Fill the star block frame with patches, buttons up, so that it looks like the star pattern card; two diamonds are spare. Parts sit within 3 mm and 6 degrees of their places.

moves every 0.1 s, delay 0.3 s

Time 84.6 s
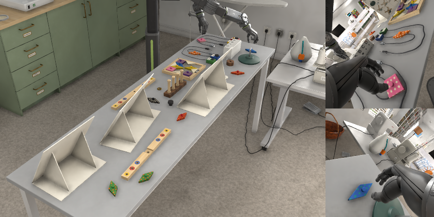C535 R663789894500600501598500480027t512519605i520559605m505559606r492533555l482533550e578711871 L574791947500600500454500589027t513481605i520441606m505441606r492466555l482467549e571737999

hold
hold
hold
R499499501
R499499502 L499499501
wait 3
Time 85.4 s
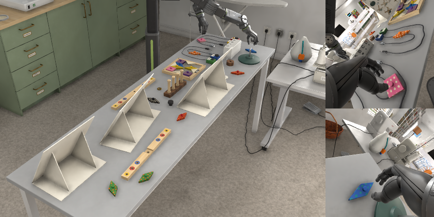C535 R663791894500600500598500479027t512519605i520559605m505559606r492533555l482533550e578713872 L574791947500600500454500589027t513481605i520441606m505441606r492466555l482467549e570737999

R499505504
R500511507 L500502501
R501518509 L500512501
R501522509 L500524502
R501522506 L500530501
R500520503t500502500i500499500m500499500 L499528501t500497500i499502500m500503500
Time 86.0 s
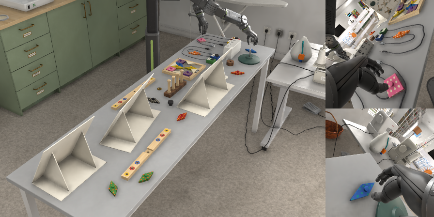C535 R663793895500600500598500479027t512519605i520559605m505559606r492533555l482533550e578714874 L574791947500600500454500589027t513481605i520441606m505441606r492466555l482467549e570737999

R499515501t501506499i499497499m500497499r500500499l500500499 L499520501
R498510500t500502500i500498500m500498500r499500500l500499500 L499513501i500502500
R498506500t500505499i500498500m500498499r500500499l500500499
R499502500t500499500m501500500r500500501l500500501
Rm501500500
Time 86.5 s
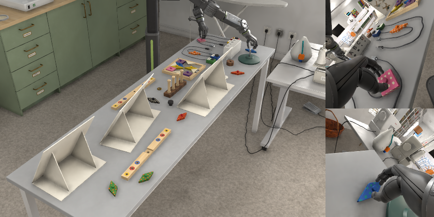C535 R664801897500600500598500479024t513521605i520558605m505558605r492533555l482533550e579719881 L574801947500600500454500589023t513479605i520443606m505443606r492466555l482467549e567740999

Rt500501500i500498500m500498500 L499500500t499496500i500504500m500504500
Rt500504500i500495500m499495500 Lt499493500i500506500m500506500
Li500506500m500506500
Rt500503500i500495500m500496500 Lt500493499i500506499m500507499
Rt500503500i500495500m500496500 Li500506499m500507499
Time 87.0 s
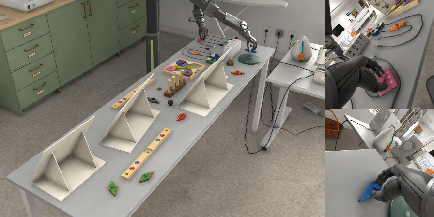C535 R664803897500600500598500479019t513523604i520555605m506555605r492533556l482533551e579720882 L574803947500600500454500589018t513476605i520445606m505446606r492466555l482467549e567741999

Rt500503500i500495500m500496500 Lt500498499i500506500m500501499
Rt500502500i500499500m500495500 Lt501494498i499501499m500503498
Rt499500500i499498500m500499500 Lt501492498i499500499r500500498l501500499
Rt500505499i499496499m500499499r500501498l500500499 Ll501500498
Rr500500498l500500498 Lr500500497
